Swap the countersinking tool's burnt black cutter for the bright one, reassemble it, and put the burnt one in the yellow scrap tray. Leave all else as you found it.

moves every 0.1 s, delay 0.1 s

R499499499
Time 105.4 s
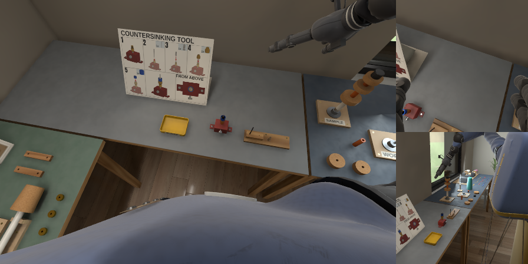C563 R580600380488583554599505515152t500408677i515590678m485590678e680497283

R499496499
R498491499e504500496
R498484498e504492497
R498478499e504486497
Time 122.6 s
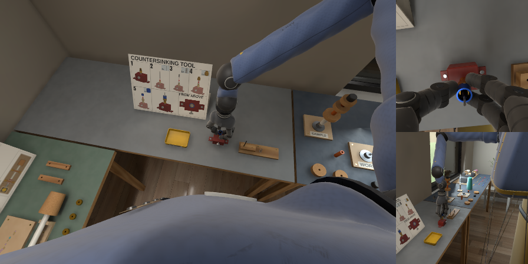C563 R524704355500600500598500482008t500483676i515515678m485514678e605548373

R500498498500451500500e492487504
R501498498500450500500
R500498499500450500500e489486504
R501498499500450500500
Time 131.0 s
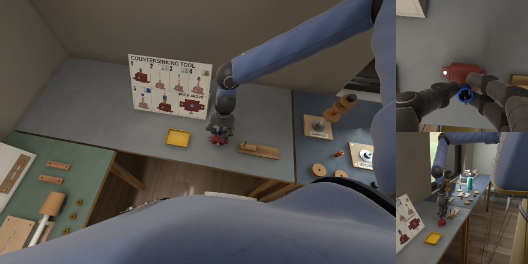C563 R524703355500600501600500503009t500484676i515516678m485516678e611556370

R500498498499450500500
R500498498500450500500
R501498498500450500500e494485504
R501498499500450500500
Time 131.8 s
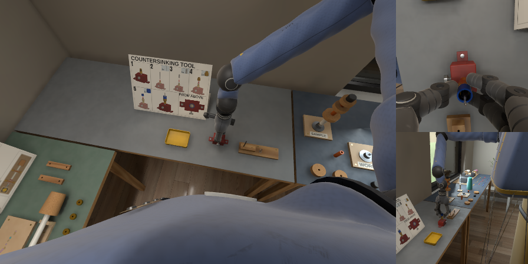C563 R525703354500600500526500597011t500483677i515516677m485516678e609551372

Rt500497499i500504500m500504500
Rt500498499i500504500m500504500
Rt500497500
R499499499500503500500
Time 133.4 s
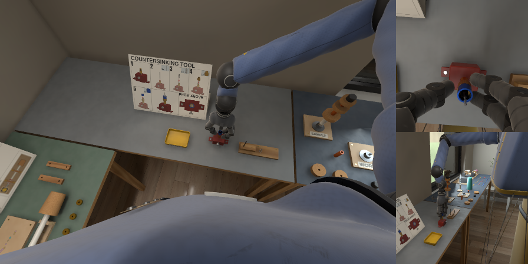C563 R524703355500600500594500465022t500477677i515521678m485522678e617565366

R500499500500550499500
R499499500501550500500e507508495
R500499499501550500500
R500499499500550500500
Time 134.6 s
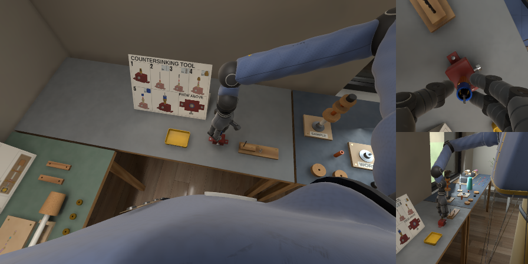C563 R525703356500600500417500445022t500477677i515521678m485522678e625577360

R500499497500549500500
R499499498500548500500
R499499498500548500500e504509494
R499499498500548499500
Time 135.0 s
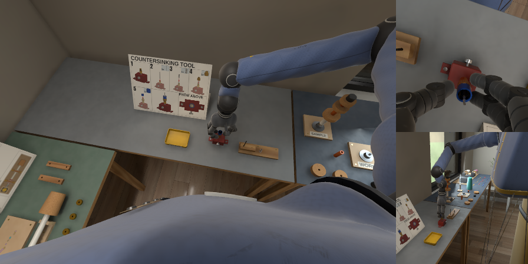C563 R525703355499600500401499513022t500477677i515521678m485522678e626581358

R498499498500548499500
R497499497500548500500e504508495
R498499497500548500500
R498498498501548500500
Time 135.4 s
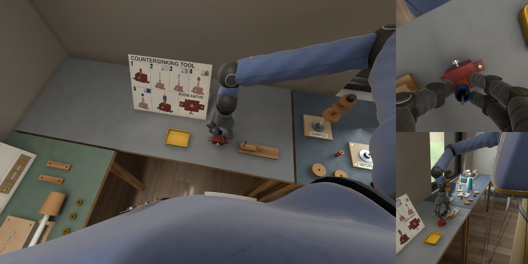C563 R525703355500600500434500575022t500477677i515521678m485522678e626584356

R498499498501547500500t500504500i500496500m500497500e503506496
R499499498500535500500t500505500i500494500m500495500e499494502
R499499499500520500500t500505500i500494500m500495500e497486506
R499498500500509500500t500505500i500494500m500495500
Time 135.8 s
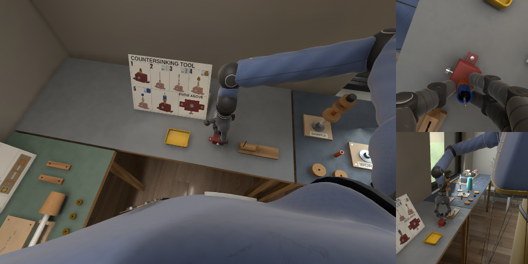C563 R525703355500600500486500599015t500481677i515517679m485519678e625583357

Rt500501500i500499500m500495500
R499499499t500502499i500498499m500499499
Rt500506497i500495497m500497498
R499499499500499500500t500509497i500493498m500496498
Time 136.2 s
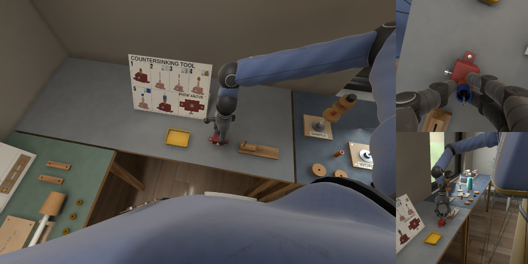C563 R525703355500600500491500600012t500481677i515515679m485516678e626582357

R499499499500495500500t500508497i500494498m500495498
R499498499500488500500
R499498499500474500500e500493502
R500498499500460500500
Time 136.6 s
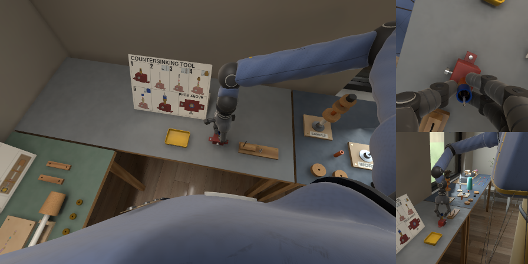C563 R525703355500600500478500598010t500483677i515515678m485516678e625581358

R500498500500453500500
R500498500500451500500t500508497i500494498m500495499e500490503
R500498500501451500500t500510496i500492497m500494498
R499498501501451500500
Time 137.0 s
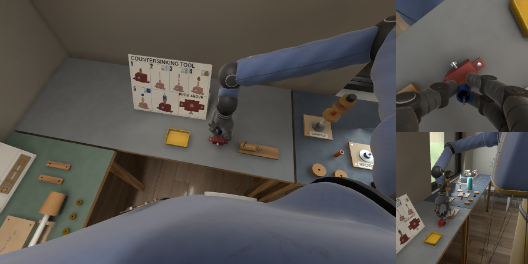C563 R525703355500600500421500561010t500483677i515514678m485515678e624577360

R499498501500452500500i500493497e499490503
R499498501500452500500
R499498501500452500500
R498498501500451500500e496490504
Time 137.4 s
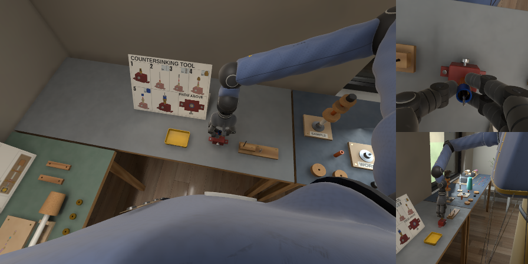C563 R525703355500600500400500494009t500483676i515514678m485515678e623574361

R498498501500451500500
R498498501500452500500
R497498500500452500500e496490504
R497498500500452500500
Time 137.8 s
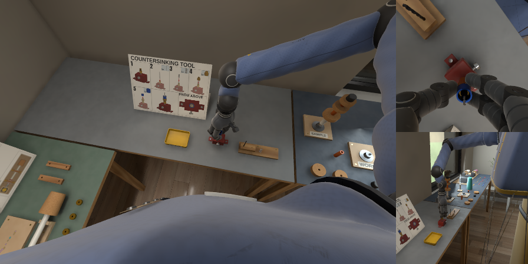C563 R525703356500600500428500430009t500483676i515514678m485515677e621569364

R497498500501452500500
R497498500501451500500e496490504
R497498499500451500500
R497498499500450500500e494487505
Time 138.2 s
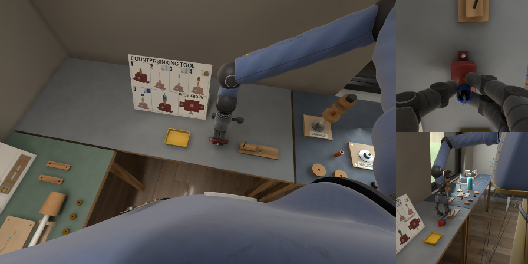C563 R525704356500600500492500400009t500483676i515514678m485515678e618565366

R497498499500449500500
R497498498500449500500
R497498498500450500500
R498498498500450500500e495488504
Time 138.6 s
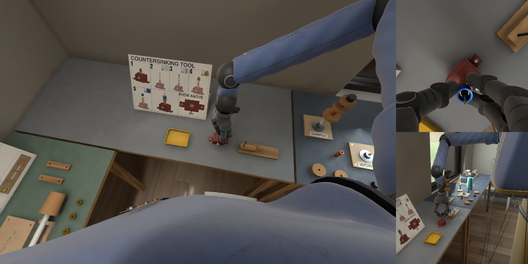C563 R524703356500600500562500422009t500483676i515515678m485515678e615561368

R498498498500449500500
R498498498500449500500
R499498497500450500500e493487504
R499498497500450500500
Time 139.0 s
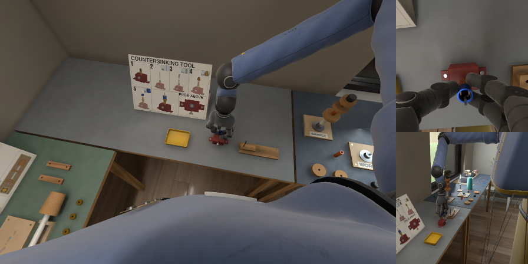C563 R524703355500600500599500484009t500484676i515515678m485516678e611555370

R499498498500449500500
R500497498500449500500e493486503
R500498498500449500500
R500498498500450500500
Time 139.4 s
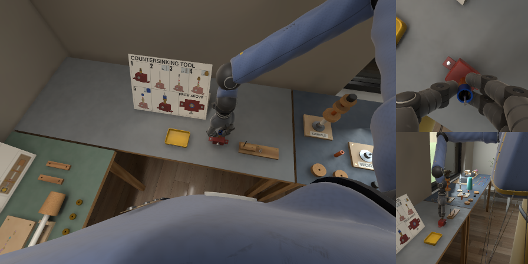C563 R524703355500600500583500556009t500483676i515514678m485516678e606549373

R501497499500450500500
R501498499500456500500t500505499i500496499m500496499
R500498499500471500500t500501500i500499500m500499500e507503499
R500498499500486499500t500499500i500502500m500502500e513511496
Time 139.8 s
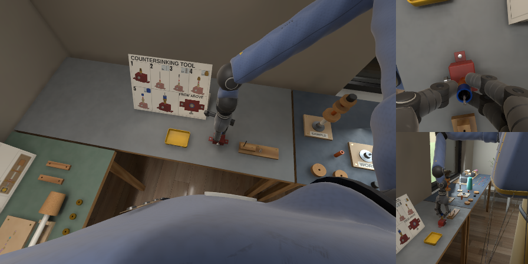C563 R524703354500600500530500595010t500483677i515514678m485516678e605547373

Rt500498499i500503500m500503500
R499498499500499500500t500497499i500504499m500504499
R498499499t500497500i500504500m500504500
Rt500498500i500503500
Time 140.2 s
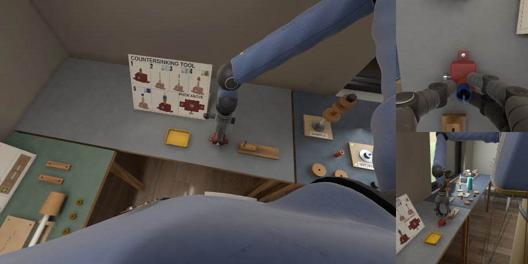C563 R524703354500600500523500597016t500480676i515518678m485519677e607549372

R499499499500503500500t500498500i500503500
R499498499500508500500
R499499499500519500500
R498499499500535500500
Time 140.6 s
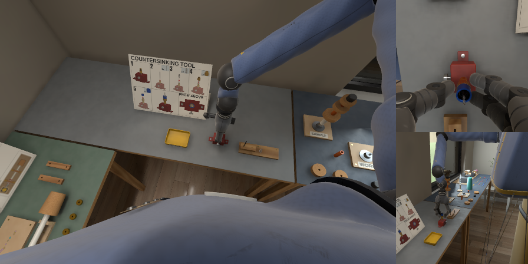C563 R524703355500600500531500595021t500477676i515521678m485521678e608550372

R498499499500546500500e509512495
R498499500500550499500
R498499501500550500500
R498499500500551500500e511513494
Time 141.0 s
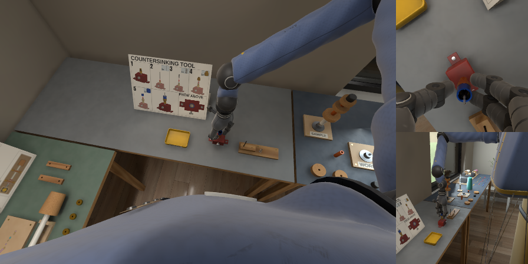C563 R524703355500600500583500555021t500477676i515522678m485521678e612556370

R499499500501551500500
R499499500501550499500
R499499500500550500500e508512494
R499499501500550500500
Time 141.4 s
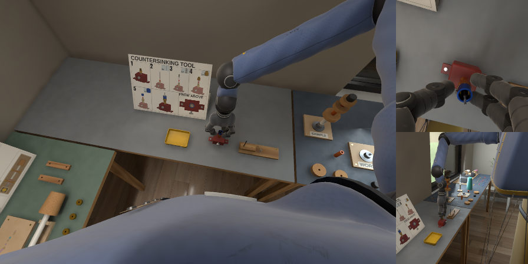C563 R524703355500600500599500484022t500477676i515522678m485521678e615560368

R500499500500551500500
R500499499500551500500e508510494
R500498500501550500500
R500499500500550499500
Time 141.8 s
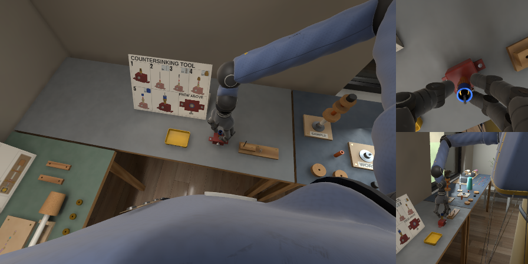C563 R524703356500600500561500421022t500477676i515522678m485521678e618565366

R500500499500550499500
R500499499500550500500e508509494
R501499498500550500500
R501498499500549500500
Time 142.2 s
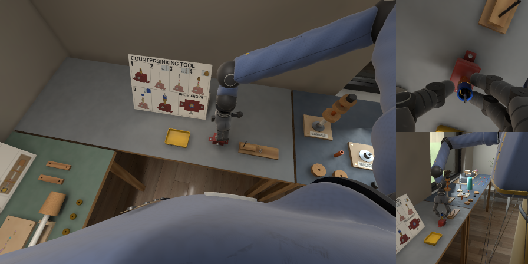C563 R524703356500600500492500400022t500477676i515522678m485521678e621569364

R500499499501548500500
R500499498501548499500e506509495
R500499498500548500500
R499499498500548500500e506507495
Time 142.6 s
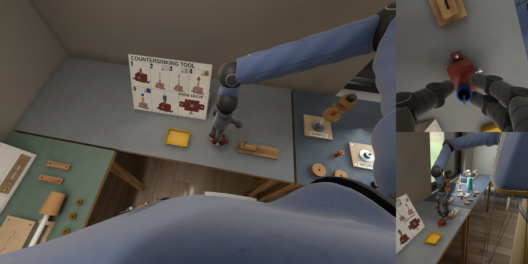C563 R525703356500600500429500430022t500477676i515522678m485521678e623574361

R500500497500548500500
R499498498500548500500
R500498498500549500500e506508494
R499499498500549500500
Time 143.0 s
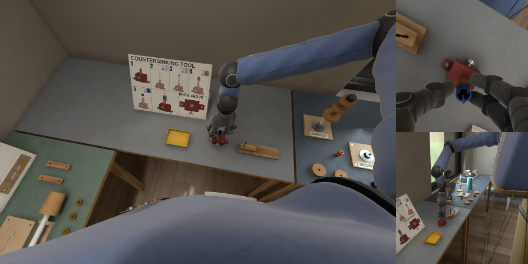C563 R525703356500600500400500494022t500477676i515522678m485521678e625577359

R498499497500548500500
R498499497500548500500e503508495
R498499498500548499500
R498499498500548499500
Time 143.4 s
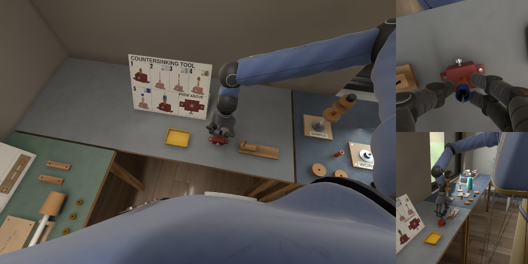C563 R525703355500600500421500561022t500477676i515522678m485521678e625581358

R498499498500548500500e505508495
R499499498500547500500t500503500i500497500m500497500
R499499498500535500500t500504500i500495500m500496500
R498499499501520500500t500504500m500496500
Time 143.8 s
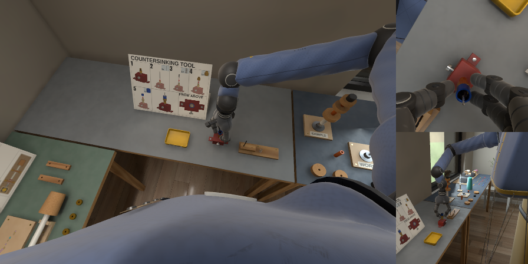C563 R525703355500600500477500597019t500479676i515520678m485520678e626584356

R498499499501509500500t500504500i500495500m500495500
Rt500499500i500495500m500495500
Rt500499500i500495500m500501500
Rt500502499i500499499m500498499
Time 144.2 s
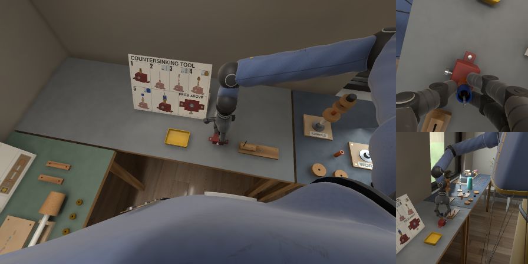C563 R524703355500600500490500599013t500480677i515515678m485517679e626585356

R499499499500499500500t500506498i500497498m500496498
R499498499500494500500t500508498i500496498m500493498
R500498499500488500500t500506498m500495498
R500498499500474500500t500506498i500495498m500494498e501493501
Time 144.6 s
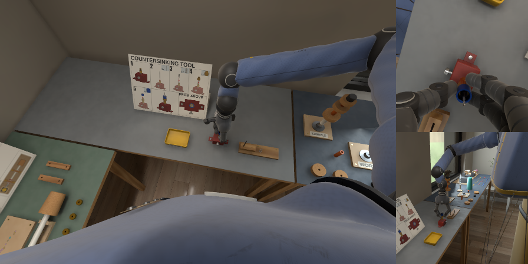C563 R525703355500600500481500598011t500482676i515514678m485516678e627585356

R500498499500460500500t500506498
R500498500500453500500
R500498500500452500500t500508497i500495498m500494498e500492502
R500498500500452500500t500510496i500494498m500493498
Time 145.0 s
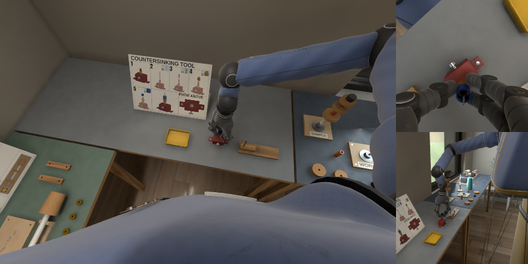C563 R525703355500600500426500567010t500482676i515514677m485515678e626582357

R499498500500452500500e499491503
R499498501500452500500
R499498501500452500500e498489504
R499498501500452500500
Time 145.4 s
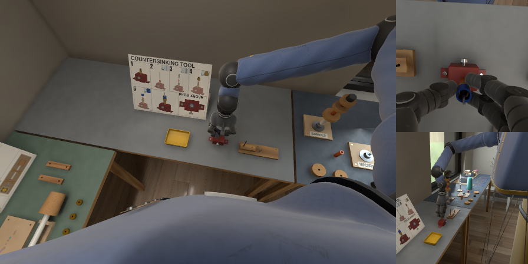C563 R525703355500600500400500503009t500482676i515514677m485515678e625578359

R498498501501451500500
R498498501501451500500e499491503
R498498501500452500500
R497498500500452500500
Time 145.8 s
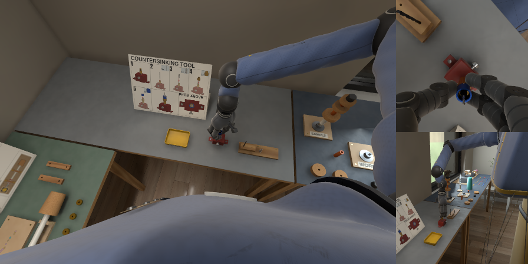C563 R525703356500600500423500436009t500483676i515514678m485514678e623574361

R497498500500452500500e496491504
R497498500500451500500
R497498500500450500500e495488505
R497498499500450500500
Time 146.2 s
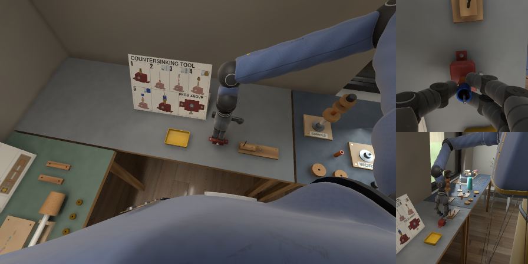C563 R525703356500600500484500401009t500483676i515515678m485514678e621570364

R497498499500449500500
R497498499500449500500e497490504
R497498498500450500500
R497498498500450500500e496487505
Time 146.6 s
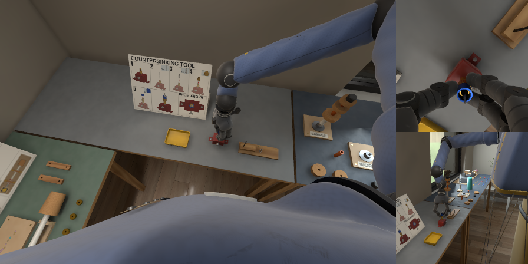C563 R524703356500600500556500417009t500483676i515515678m485515678e617566366

R498498498500450500500
R498498498500449500500t500508497i500492497m500493497
R498498498500449501500e496488503
R499498498500450501500
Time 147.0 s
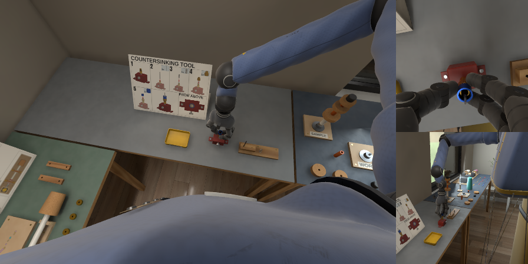C563 R524703355500600500597500477009t500484676i515515678m485515678e614560368

R499498498500450500500
R499498498500450500500
R499498498500450500500e494489503
R500498498500449500500
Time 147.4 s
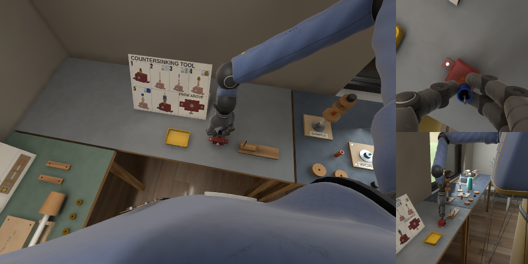C563 R524703355500600500587500549009t500483676i515515678m485515678e611556370

R500498499500449500500e494485504
R500498499500450500500
R500498499500459500500t500505498i500497499m500497499
R500498499500473500500t500501500i500501500m500500501
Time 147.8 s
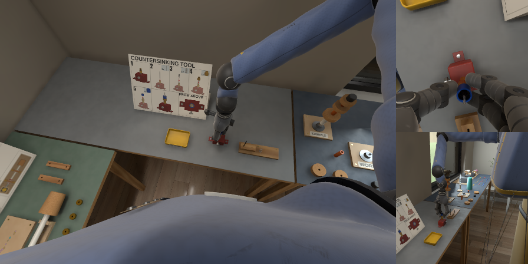C563 R524703355500600500535500594009t500483676i515514678m485515678e608550372

R499498499500487500500t500499500i500502500m500502500
R499498499500495500500t500498500i500503500m500503500
Rt500497500i500504500m500504500
Rt500497500m500504500
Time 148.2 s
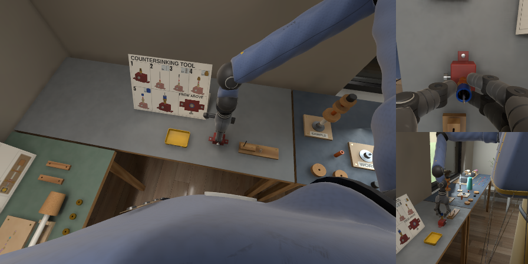C563 R524702355500600500523500597015t500480677i515518678m485518678e608549372

hold
R499499499500502500500i500502500
R499499499500507500500t500499500i500502500
R499499499500515500500m500501500
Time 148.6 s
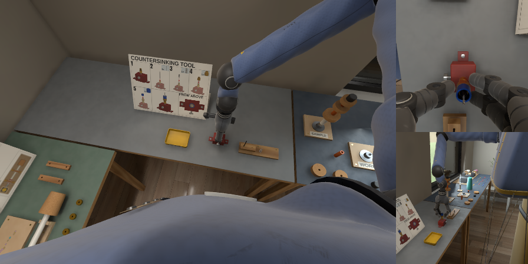C563 R524702355500600500528500596020t500478677i515520678m485521678e608550372

R499499499500530500500
R499499499500543500500e508511495
R498499499500549500500
R498498500500550500500
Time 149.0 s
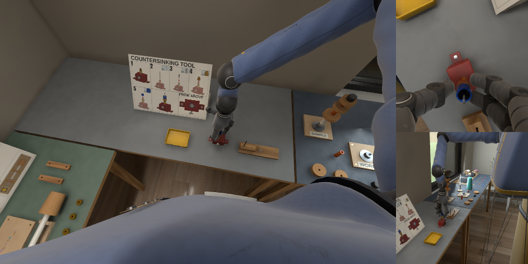C563 R524702355500600500574500567022t500477677i515521678m485522678e611554370

R498498500500551500500e509513494
R499499500500551499500
R499499500500550499500e508512495
R499499500500550500500
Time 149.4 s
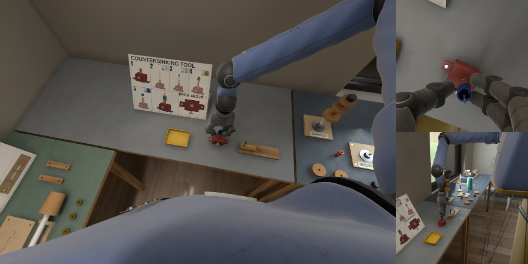C563 R524702355500600499600500498022t500477677i515521678m485522678e614559369

R499498501501550500500e508511494
R499499500501550500500
R500499500500551500500e508510494
R500499500500551500500
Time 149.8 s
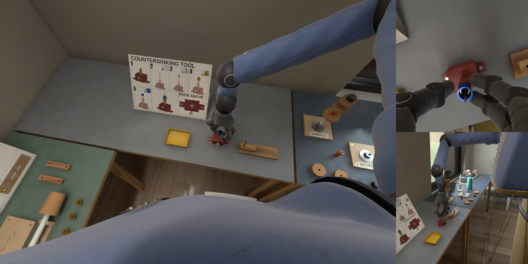C563 R524702356500600500572500431022t500477677i515521678m485522678e618564366

R500498500500550499500
R500499499500550499500e507510495
R500498499501550500500
R500498499501550500500
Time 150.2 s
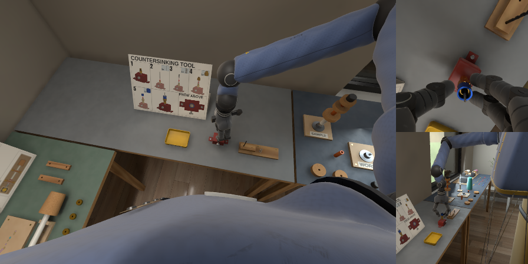C563 R524702356500600500506500400022t500477677i515521678m485522678e620568364

R501499498500549500500e508508494
R500499499500548500500
R500499499500548500500
R500499498500548500500
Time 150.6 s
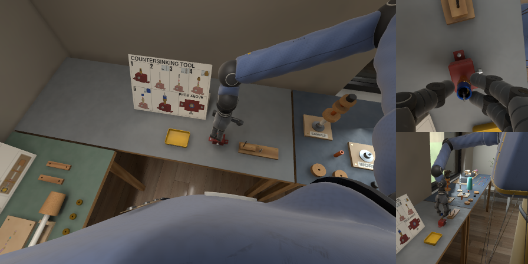C563 R525702356500600500439500421022t500477677i515521678m485522678e623572362

R500498498500548500500e507508494
R500498497500548499500
R499498497500548499500
R499499497500548500500e505507495
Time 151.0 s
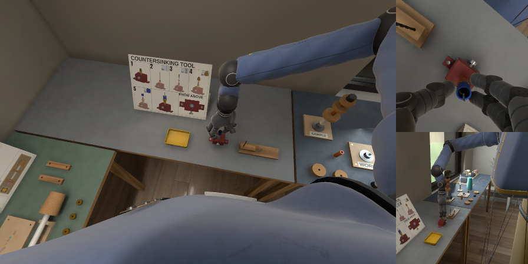C563 R525702355500600500402500480022t500477677i515521678m485522678e624576360

R499499498500548500500
R499499498500548500500
R499499498500548500500e505509494
R498498498501548500500
